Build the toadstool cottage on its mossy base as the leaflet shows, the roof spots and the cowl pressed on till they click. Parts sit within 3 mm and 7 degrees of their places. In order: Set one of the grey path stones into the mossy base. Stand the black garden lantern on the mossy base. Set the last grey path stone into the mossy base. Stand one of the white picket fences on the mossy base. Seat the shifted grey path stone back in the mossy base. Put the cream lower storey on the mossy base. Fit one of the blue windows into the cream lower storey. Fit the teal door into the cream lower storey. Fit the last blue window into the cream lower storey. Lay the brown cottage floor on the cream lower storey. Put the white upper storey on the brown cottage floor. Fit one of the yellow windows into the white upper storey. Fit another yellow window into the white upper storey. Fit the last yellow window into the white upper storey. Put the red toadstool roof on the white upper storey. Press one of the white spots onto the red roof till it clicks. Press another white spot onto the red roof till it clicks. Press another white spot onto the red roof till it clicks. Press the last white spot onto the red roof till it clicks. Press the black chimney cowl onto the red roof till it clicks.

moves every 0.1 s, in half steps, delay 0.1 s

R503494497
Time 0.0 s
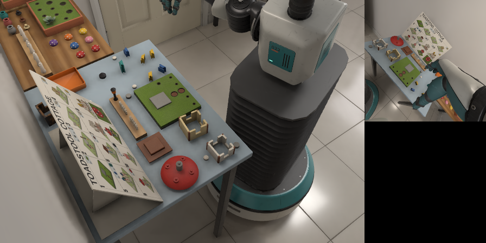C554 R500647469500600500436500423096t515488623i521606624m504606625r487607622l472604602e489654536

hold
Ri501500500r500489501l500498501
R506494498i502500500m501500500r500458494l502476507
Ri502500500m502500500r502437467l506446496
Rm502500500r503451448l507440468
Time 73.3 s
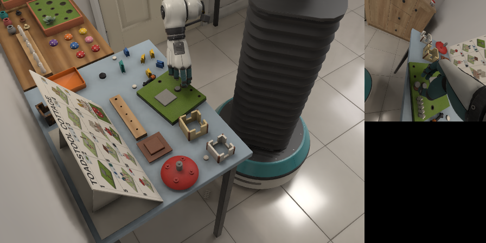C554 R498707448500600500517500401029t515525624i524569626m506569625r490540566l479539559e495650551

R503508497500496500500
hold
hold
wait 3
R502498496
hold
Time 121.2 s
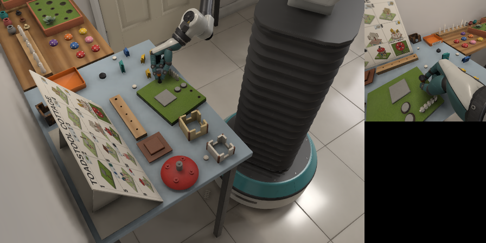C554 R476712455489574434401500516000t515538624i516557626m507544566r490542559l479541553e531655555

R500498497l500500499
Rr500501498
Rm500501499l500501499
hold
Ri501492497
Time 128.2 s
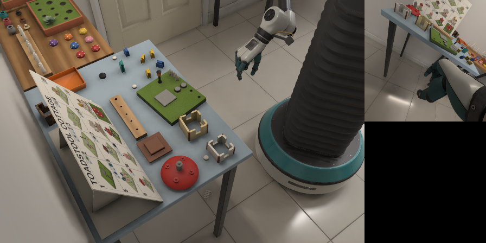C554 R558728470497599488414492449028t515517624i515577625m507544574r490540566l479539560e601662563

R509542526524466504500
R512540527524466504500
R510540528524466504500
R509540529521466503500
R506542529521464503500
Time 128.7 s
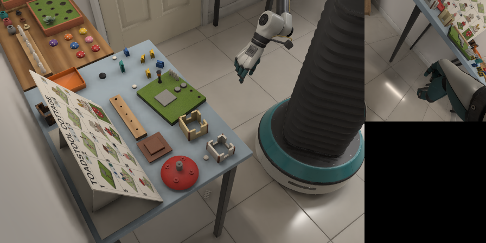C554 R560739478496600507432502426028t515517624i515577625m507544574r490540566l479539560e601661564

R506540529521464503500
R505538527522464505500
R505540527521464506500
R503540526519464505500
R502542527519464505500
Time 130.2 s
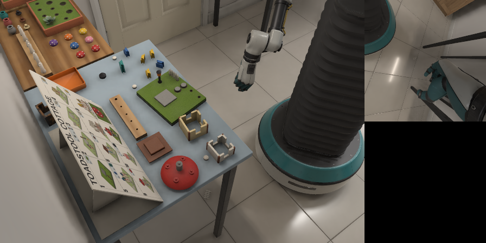C554 R559771500462586533512541409028t515517624i515577625m507544574r490540566l479539560e608670557

R499546524518462503500
R499546524518462503500
R499544524517462502500
R500544526517462502500
R500544526517462502500
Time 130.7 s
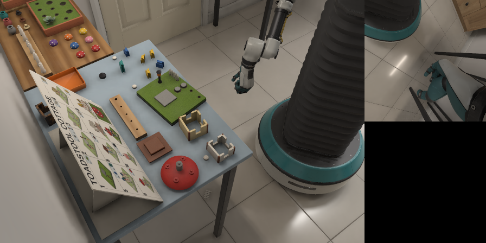C554 R558782506449580531538553424028t515517624i515577625m507544574r490540566l479539560e609674551

R502544527517462502500
R500542528517462502500
R500540528518464500500
R502540530518464500500
R503538531519464497500
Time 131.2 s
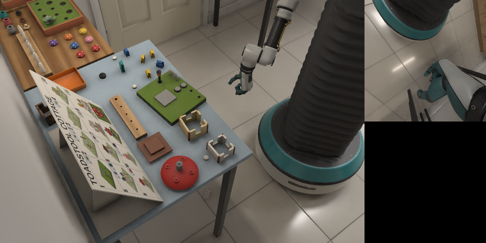C554 R557793513439575525557563448028t515517624i515577625m507544574r490540566l479539560e610679543

R504536536519462497500
R501532536520464496500
R504524533517470496500
R502516524513478497500
R504506515507488499500
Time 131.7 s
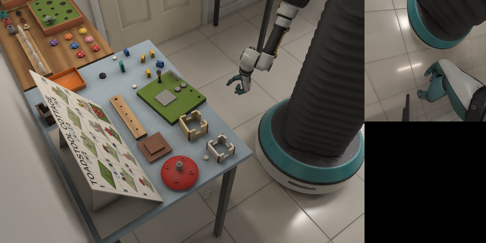C554 R557802521435574518570568476028t515517624i515577625m507544574r490540566l479539560e610682533

hold
R502496499
hold
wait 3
R499498498
hold
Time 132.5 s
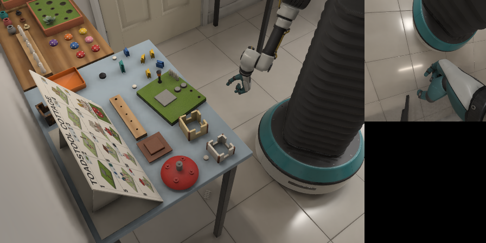C554 R557802522434573518571568480028t515517624i515577625m507544574r490540566l479539560e610683532

hold
R502496499
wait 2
Rt501488500i502506500m499499501r499500503l501500503
Rt503493501m499501503
Rt502494501i502506500m499501503r499500503
Rt501497501i502506500m499501503r499500503l500501503
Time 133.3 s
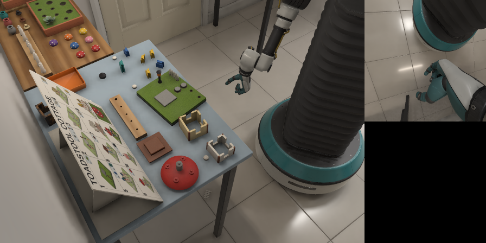C554 R557802522434573518571568480037t516510625i517581625m506543576r490540568l479539562e609683532

Rt500495501i503506500m500501503r499501503
Rt500494500i503506500m500501503r499501503l501500502
Rt499493500i502505500m500501503r499501503l501500502
Rt499493499m500501503r500501503
Rt499493499i500503500m500501503r500501503l501500501
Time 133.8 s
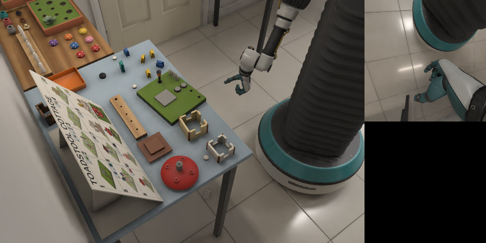C554 R557802522434573518571568480050t517502626i521590625m505545581r488541573l479539566e609683532

Rt499493499m500502503r500501503l501499501
Ri500502500m500502503r500501503
Rt499494499i500502500m500502503r500501503l501499501
Rt499494498m500502503r500501503l501500501
R502498499i500502500m500502503r500501503l501500501
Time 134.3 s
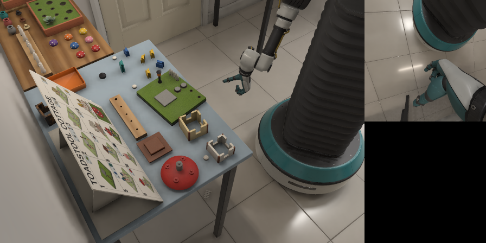C554 R557802522434573518571568480062t516493625i521593625m505547585r488542577l479538567e609683532

R502504499m500502503r500502503l501500501e497508497
R502514499t500499500i500502500m500502503r500502503e499518498
R501524502502500499500m500502503r500502503l500499501e497528500
R501532502i500502500m500502503r500502503e498538501
R500540500m500502503r500502503l500500501e497544500
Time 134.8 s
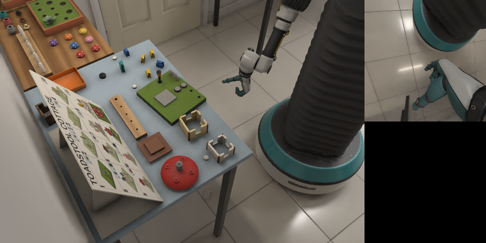C554 R557806522435573518571568480071t515487623i521596625m505551591r488545583l480538569e609686531

R502548499i500502500m499503503r500502503l501500501e496550493
R502552499i500502500m500503503r500502503l501500501e497552484
R502550499i500502500m500503503r500502503l500500501e497550484
R500546500i500502500m500503503r500502503l500500501e498548491
R500542500i500503499m500503503r500502503e499546498
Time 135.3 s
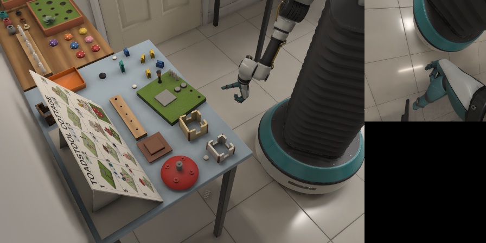C554 R557818523435574518571568480075t515488623i521600625m505555596r488548587l481537571e609697529

R500542500i500503499m500503503r500503503l500499501e497546500
R500542500i500503499m500503503r500503503e497546497
R502540499i500501500m500503503r500503503l500500501e499544498
R502540499m500503503r500503503l501500501e499544498
R503538500503500500500i500501500m500504503r500503503l501500501e500544503
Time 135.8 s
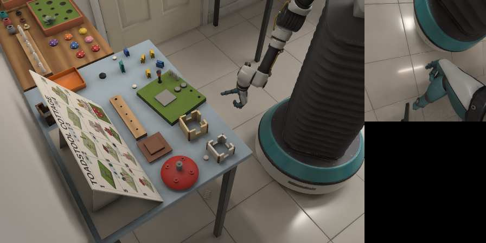C554 R557829523435574518571568480079t515488623i521604624m505560601r488552592l480537572e608708529

R501542502m500504503r500503503l500500501e499546498
R501542502i500502499m500504503r500503503l500500501e498546501
R500546500i500503499m500504502r500503503l500500501e497548497
R500546500i500502499m500504502r500503503l500500501e496548498
R502544499i501500500m500504502r500504503l500500501e497548500
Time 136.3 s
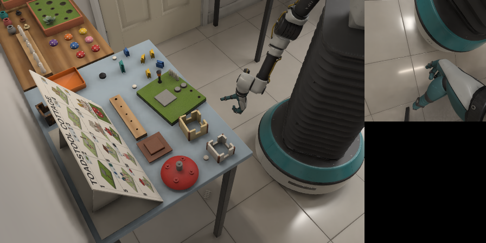C554 R558840524435573519571568481084t515487623i521606624m505566605r488557597l481537574e608719529

R500544500i501500500m500504502l500500501e497546500
R501542502i500499501m500504502r500504502e498546504
R500546500m500504502r500504502l500500501e496548498
R501546502i499501500m500504502r500504502e497548500
R500544500i500504498m500504502r500504502l500500501e497548500
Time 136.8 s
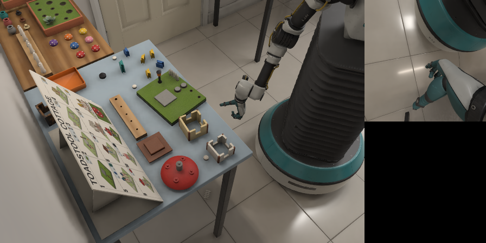C554 R558852524435573519571568481087t515488623i521607624m505573609r488563601l481537575e608731529

R502540499i500503499m500505502r500504502e497544505
R502542499m500505502r500504502l500500501e497546503
R500542500m500505501r500504502e497546503
R499542498i500502499m500505501r500504502e496546501
R500542497m500505501r500504502l500500501e496546501
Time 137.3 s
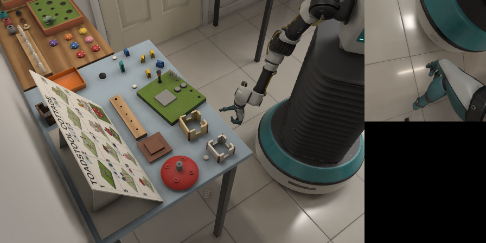C554 R558863524435573519571568481092t515488623i521609623m505580612r488569604l481537577e608742530

R500542497m500505501r500504502e497546503
R500538497m500505501r500504501e496544508
R499530496498500501500m500505501r500503501l501500501e496538517
R499522496m500505501r500502501e497528513
R499512496m500505501e497516505
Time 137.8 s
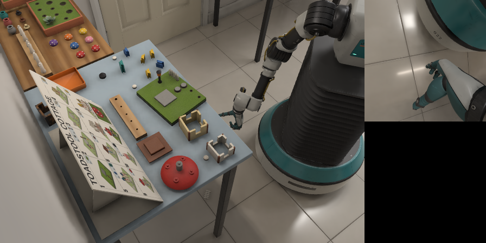C554 R557873523435573519571568481095t515488623i521608623m505588613r488575607l481537578e607752532

R499502496m500505500r500501501l500499501e497506497
Rm500505500r500501501
Rm500505500r500501501l500500501
Rm500505500r500501501l500500502
Rm500505500r500501501
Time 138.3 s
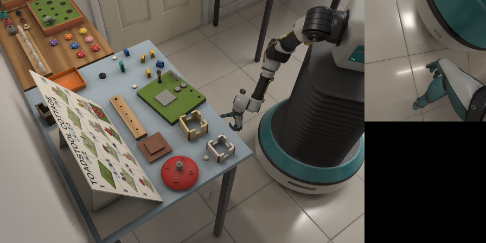C554 R557875522434573518571568481096t515488623i521608623m505596614r488577609l481536579e607754533

Rm500505500r500501501
Rm500505500r500501501l500500502 B504498500
Rm500505500r500501501 B512494500
Rm500505499r500501501 B522489500
R499500498500500500500m500505499r500501501l500500502 B531484500
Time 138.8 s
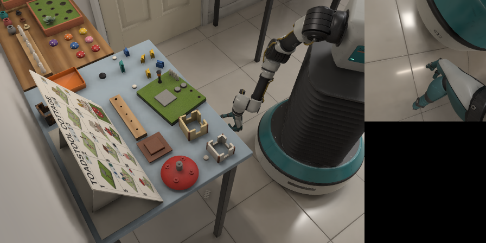C554 R556875521434573518571568481096t515488623i521608623m505604614r488579610l481536583e605754531

Rm500505499r500501501 B540479499
Rm500504500r500501501 B546476499
Rm500503500r500501501l500501502 B551474499
Rm500502500r500501501 B554473500
Rm500502500r500501501 B555472500
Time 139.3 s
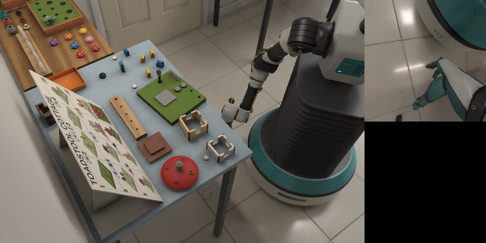C554 R541875507434573518571568480096t515488623i521608623m505611613r488580612l481536585e588754515

Rm500502500r500501501l500500501 B554473500
Rr500501501l500500501 B550474499
Rm500502501r500502501l500500501 B545477499
Rl500500501 B539480500
Rm500502500r500502501l500500501 B531484500
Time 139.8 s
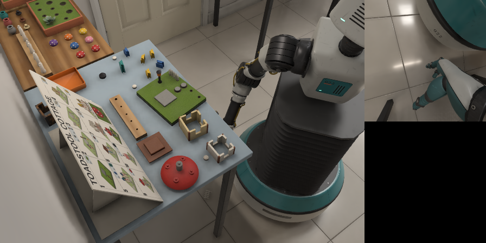C554 R517875484434573518571568480096t515488623i521608623m505614613r488583614l481537587e566754494

Rm500502500l500500501 B522489500
Rm500502500l500500501 B512494500
Rr500501501l500501502
Rm500502500
Rr500501501
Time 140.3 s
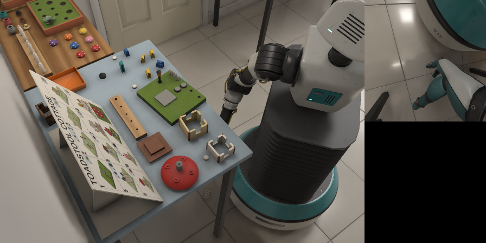C554 R508875476434573518571568480096t515488623i521609623m505617614r488585615l481537589e558754487

Rr500502501l500500501
Rm500501500l500500501
Rm500501500r500502501l500500501
Rm500501500l500501501
Rm500501500r500502501l500501502
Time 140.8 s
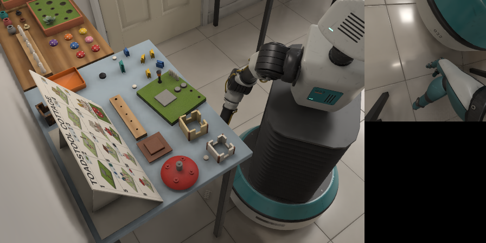C554 R509875476434573518571568480096t515488623i521609623m505619614r488588617l481538591e558754487

Rm500501500
Rm500501500r499502501
Rm500501500
R500498487m500501500r500502501
R497500466m500501500r500502501
R496502439499500498500m500501500r500502501
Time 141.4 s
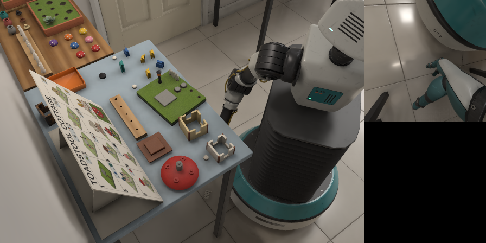C554 R508875475434573518571568480096t515488623i521609623m505621614r488591618l481539593e558754486

R495504419m500501500r500502500
R493506404m500501500r500502500
R492506400499500498500m500501500r500502500
R489506400m500501500
R491506398500500497500m500501500r500501501
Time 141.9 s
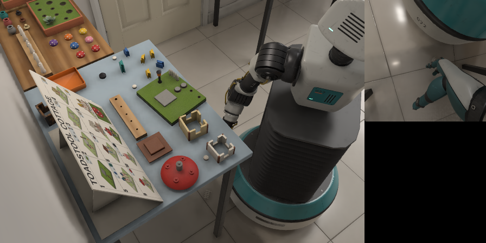C554 R507877454435574518571567480096t515488623i521609623m505623614r488595619l481539593e558760476

R491506408500500497500m500501500r500501501
R493504423m500501500r500502501
R497502453m500501500r500502500
R500498474m500501500r500503500
Rm500501500
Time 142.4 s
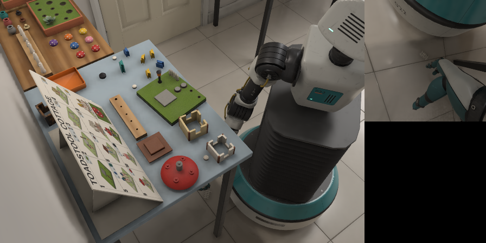C554 R505879436436575518572566480096t515488623i521609623m505624614r488597620l481539593e556765461

Rm500501500
Rm500501500r500502500
Rm500501500
Rm500501500
R500496503m500501500r500501500
Rm500501500
Rm500501500
R501498502m500501500r500501500
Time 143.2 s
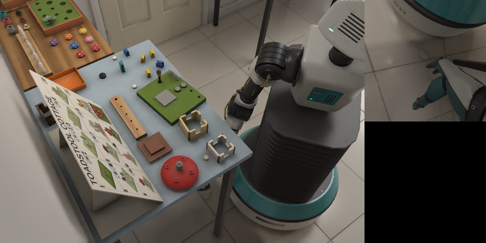C554 R505879436436575518572566480096t515488623i521609623m505627614r488601620l481539593e556765460

Rm500501500
Rm500501500
Rm500502500r500501500
R503506503e498510501
R504524507502500499500m500502500e498528504
R505544512m500502500r500501500e498548504
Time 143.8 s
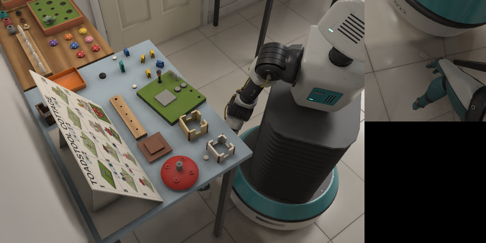C554 R505880437436575518572566480096t515488623i521609623m504630614r487602620l481539593e556765460

R502556509e497556500
R500552503m500502499e498554501
R500546500m500502499r500501500e498554504
R500540497e498552510
R500538497e499552511
